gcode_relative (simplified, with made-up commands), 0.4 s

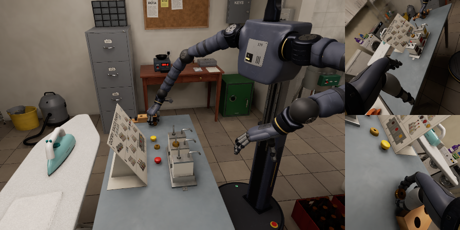R 481 -503 16, 0 0 -100, 93 37 0, 31, tips 15 23 125, 24 68 126, 6 70 125, -10 40 66, -21 39 59. L 419 381 327, 0 0 -100, -57 82 0, 96, tips 15 12 123, 21 -106 124, 4 -106 125, -13 -107 122, -28 -104 102. Base. Camera 934 839 807, -36 -81 -46, -91 41 -2

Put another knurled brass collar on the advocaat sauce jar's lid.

T1 G91 G1 X0.0 Y0.0 Z0.0 A0.0 B0.0 C0.0 S12.7
T1 M100 (thumb) 0.9 10.4 -2.6
T1 M100 (index) -0.6 -5.4 -1.5
T1 M100 (middle) 0.0 -4.2 -1.7
T1 M100 (ring) 0.0 -0.2 -0.9
T1 M100 (little) -0.2 -0.1 -0.9
